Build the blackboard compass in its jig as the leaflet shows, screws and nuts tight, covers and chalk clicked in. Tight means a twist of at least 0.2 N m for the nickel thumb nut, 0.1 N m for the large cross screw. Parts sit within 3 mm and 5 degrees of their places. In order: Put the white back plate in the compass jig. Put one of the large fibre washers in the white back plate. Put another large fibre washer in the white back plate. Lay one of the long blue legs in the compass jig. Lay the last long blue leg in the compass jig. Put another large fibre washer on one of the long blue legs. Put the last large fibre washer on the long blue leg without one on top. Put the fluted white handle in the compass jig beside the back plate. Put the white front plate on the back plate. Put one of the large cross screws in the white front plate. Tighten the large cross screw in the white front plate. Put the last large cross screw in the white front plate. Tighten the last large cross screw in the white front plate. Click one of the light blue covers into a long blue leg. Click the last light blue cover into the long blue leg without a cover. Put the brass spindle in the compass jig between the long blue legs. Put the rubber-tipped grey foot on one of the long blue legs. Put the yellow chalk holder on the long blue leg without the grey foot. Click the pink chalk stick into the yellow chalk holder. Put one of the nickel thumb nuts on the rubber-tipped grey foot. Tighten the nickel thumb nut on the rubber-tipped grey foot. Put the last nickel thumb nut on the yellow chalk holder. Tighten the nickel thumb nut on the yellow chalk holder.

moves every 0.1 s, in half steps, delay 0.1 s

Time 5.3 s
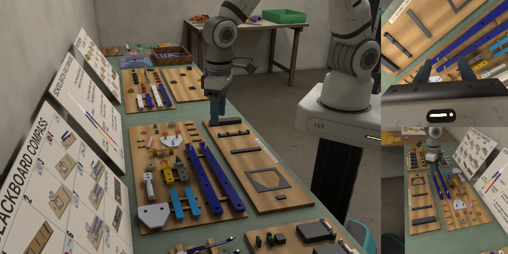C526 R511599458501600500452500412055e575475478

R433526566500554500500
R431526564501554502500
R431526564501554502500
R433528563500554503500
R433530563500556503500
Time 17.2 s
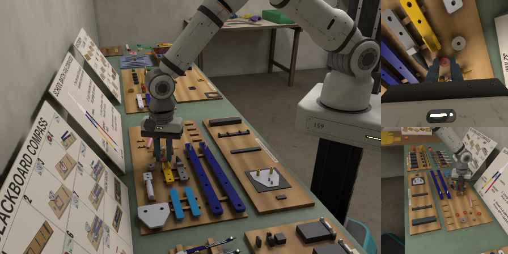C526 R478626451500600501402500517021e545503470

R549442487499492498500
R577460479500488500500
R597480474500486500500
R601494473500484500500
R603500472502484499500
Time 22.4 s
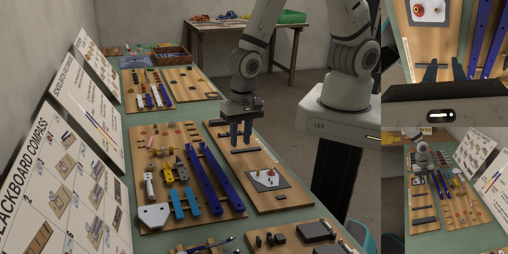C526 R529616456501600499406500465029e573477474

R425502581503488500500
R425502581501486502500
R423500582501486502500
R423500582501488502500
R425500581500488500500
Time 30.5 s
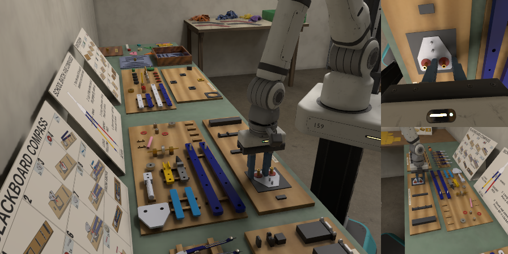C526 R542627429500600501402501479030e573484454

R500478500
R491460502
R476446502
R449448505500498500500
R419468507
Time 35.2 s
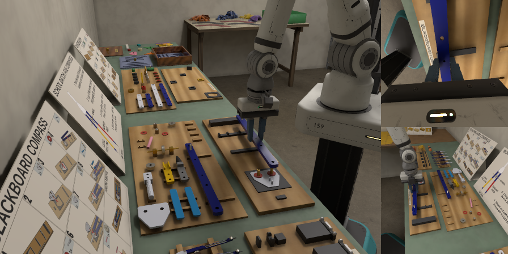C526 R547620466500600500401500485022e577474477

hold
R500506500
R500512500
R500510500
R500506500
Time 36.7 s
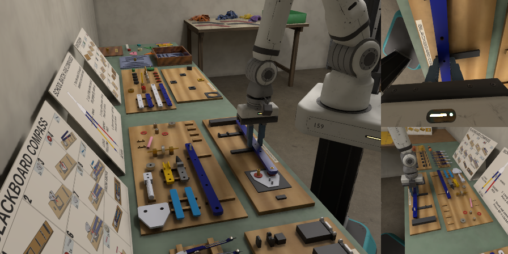C526 R547626466500600500401500485022e571478475

hold
hold
R500504500500500500514
R500504500500500500508
hold
hold
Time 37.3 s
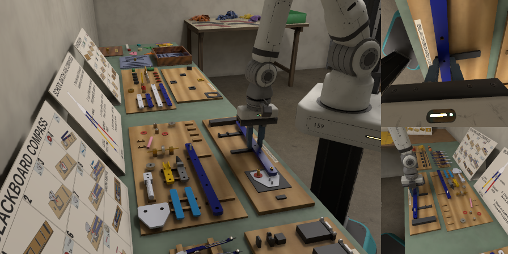C526 R547627466500600500401500485030e571478475

R500494500
R500482500
R496464495
R485448486
R465452469500498500500
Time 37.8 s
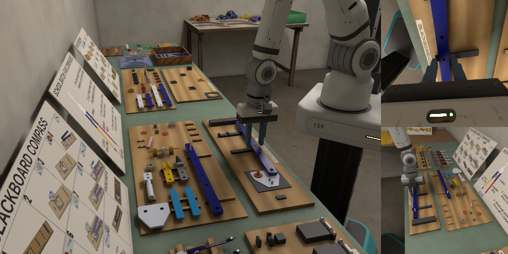C526 R546622465500600500401500485030e577474476

R443468449
R427486437502496499500
R423496432500496500500
R423498432500496500500
R423498432
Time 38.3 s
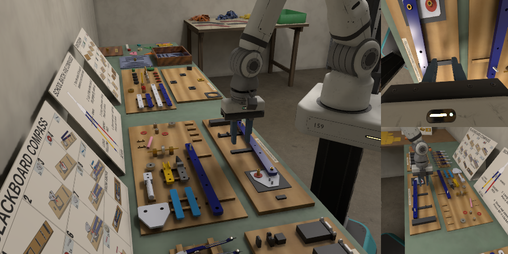C526 R528616449501600501402501482030e573478470

R421500430498496501500
R421500430498496501500
R427502437498496501500
R436508444
R452516460500498500500
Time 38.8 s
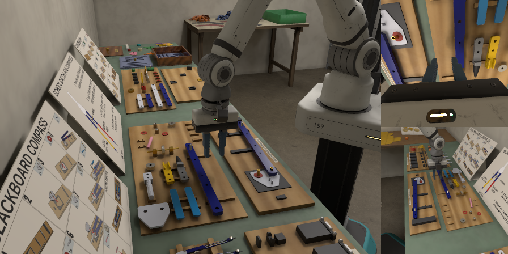C526 R508617432500600500402500479030e563488461

R473520478500498500500
R489518491
hold
R500502500
hold
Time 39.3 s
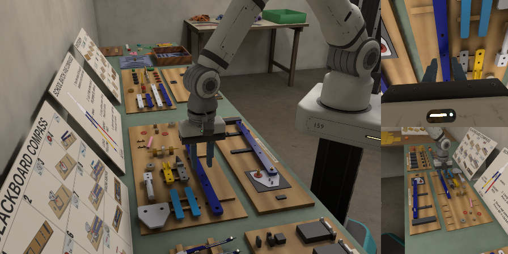C526 R505620429501600501402501478030e559492459

hold
R500508500
R500516500
R500526500
R500530500
R500528500
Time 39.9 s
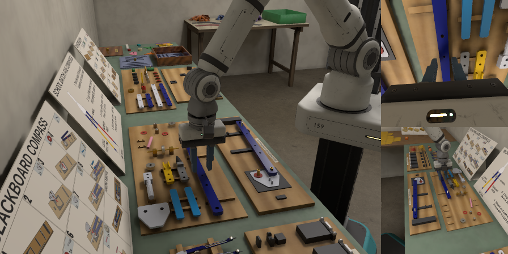C526 R505624429501600501402501478030e557495458

R500520500
R500510500
hold
R500500500
hold
R501500502500500500470
hold
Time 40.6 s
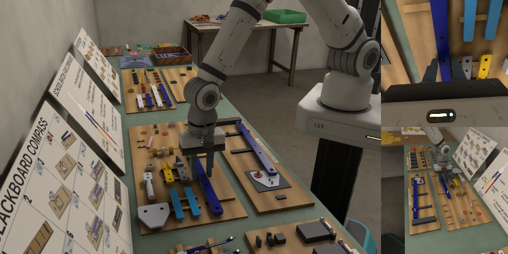C526 R505628429500600501402501478030e556496457

hold
hold
hold
hold
R500498500
R499486498
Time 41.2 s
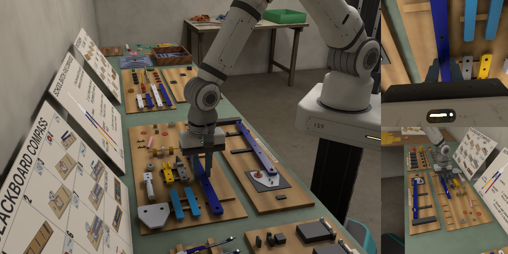C526 R505628430500600501402501478022e556496457

R500472500
R508452509
R518442521
R535450544500498500500
R555472566500496500500
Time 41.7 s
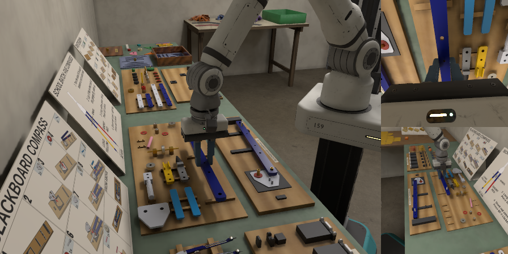C526 R508617434500600500403500478022e563488462

R565488578500494500500
R568496582
R568500582502496499500
R565502578502496499500
R560506570502496499500
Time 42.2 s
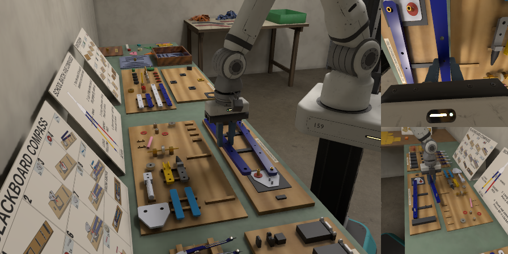C526 R525616454500600500404500473022e572478473

R550514558502496499500
R529520536
R512524516
R504516505500500500500
hold
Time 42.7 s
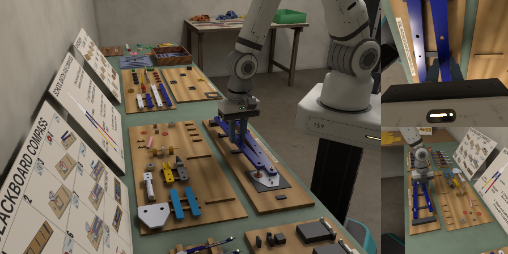C526 R533620463501600500404501472022e571478476

hold
hold
hold
R500500500
R500504500
R500508500
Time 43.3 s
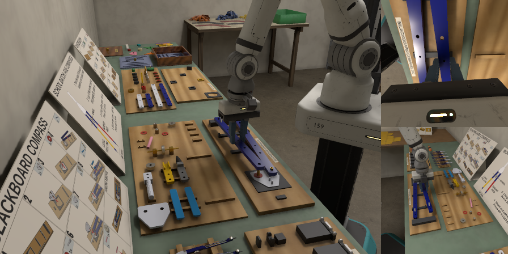C526 R533620463500600500404500472022e571478476

R500510500
R500508500
R500508500
R500508500
R500506500
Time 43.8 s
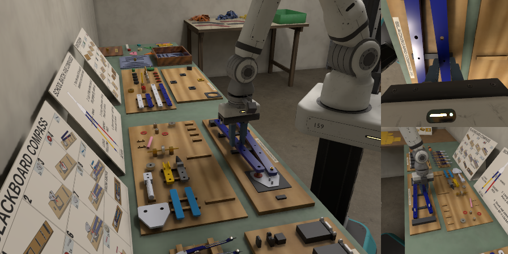C526 R533623463500600500404500472022e569479475

hold
hold
hold
R498506501
R498512501
R500516500
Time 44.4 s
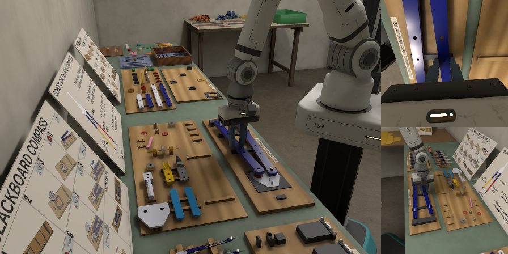C526 R532625463500600500404500472022e567480475

R501514502
R501508502
R500502500
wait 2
R500504500500500500515
R500504500500500500508
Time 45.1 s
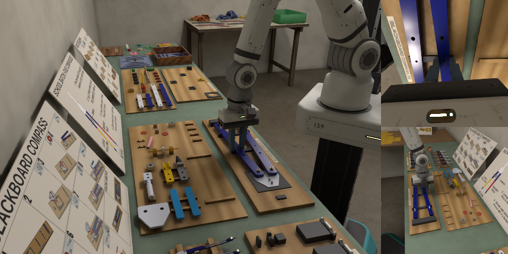C526 R533626463500600500404500472022e566481474

hold
hold
hold
hold
R500492500
R500480500
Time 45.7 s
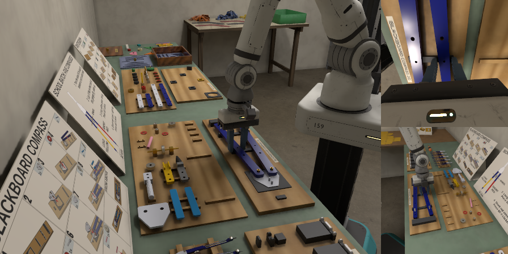C526 R533627463501600500404501472030e566481474

R494464502
R482450510500496500500
R460452524500492500500
R436470539500490500500
R416486549500488500500
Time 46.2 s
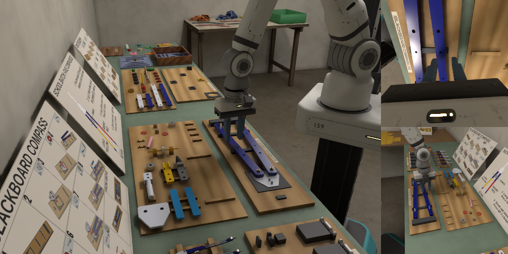C526 R527617466500600500405500468030e571477480

R410496552500486500500
R411498553500486500500
R412500555500486500500
R410500554501486502500
R410500554501486502500
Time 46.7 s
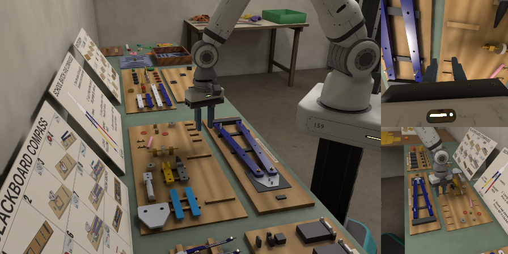C526 R504616480501600499410501457030e559484487

R411500553501484502500
R411500553500486500500
R417504551500486500500
R427508544501488502500
R447514533501492502500
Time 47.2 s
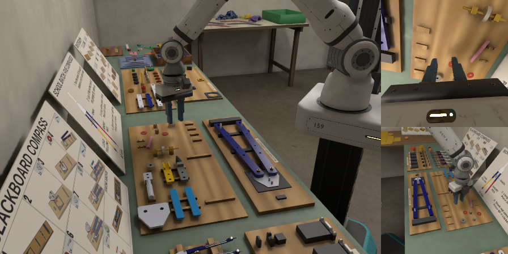C526 R481616493501600499416501445030e548495494

R469520516501496502500
R488520508
hold
hold
hold
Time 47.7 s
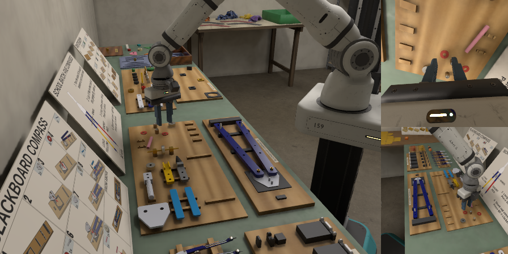C526 R475620497501600500418501443030e544499495

hold
R499510498
R500522500
R500536500
R500540500
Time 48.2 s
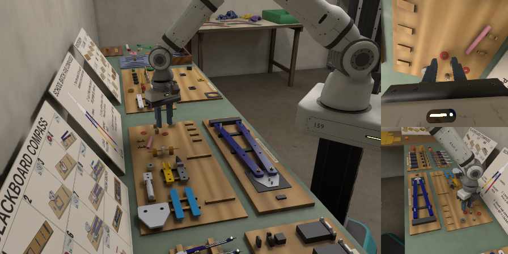C526 R476624497501600500418501443030e543501495

R500536500
R500528500
R500514500
R500504500
hold
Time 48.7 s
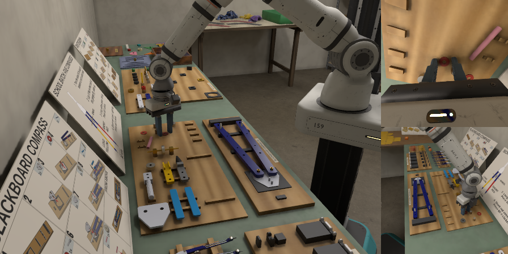C526 R475630497501600500418501443030e540504495

hold
R500500500500500500489
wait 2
R500500500500500500497
R500498500
R500486500500500500496
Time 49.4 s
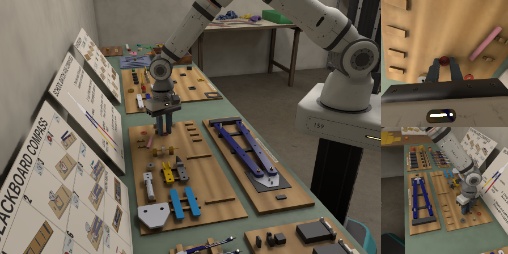C526 R475630497501600500418501443021e540504495

R500470500
R507448496
R518436487499502498500
R541444465499506498500
R564464445500510500500
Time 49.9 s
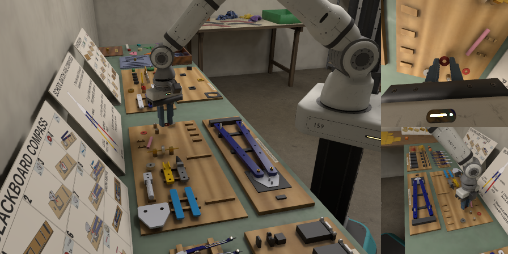C526 R479618494501600500417500445021e547496493

R576482432500510500500
R580492431500512500500
R582500429499512498500
R582500429499512498500
R582500429500512500500
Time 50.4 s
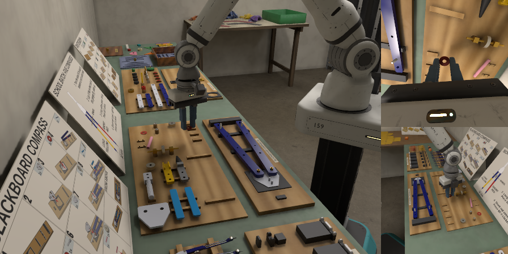C526 R500616476500600500411500454021e559485484

R582500429500512500500
R585500430499512498500
R582498429499512498500
R582500429499512498500
R582500429500512500500
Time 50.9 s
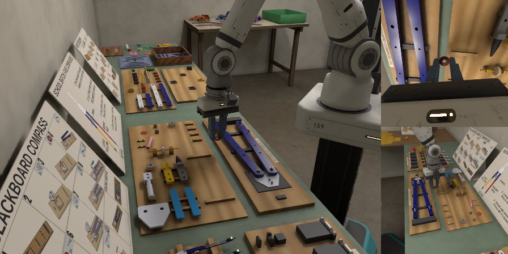C526 R522616457500600500407500464021e569479474

R582500429500512500500
R583498431499512498500
R582498429499512498500
R580500431499512498500
R573508437499510498500
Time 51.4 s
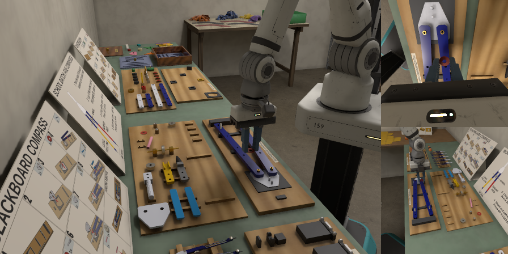C526 R543616439500600501403500474021e580476465

R561514448499508498500
R538522467
R515524484500502500500
R505518496500502500500
hold
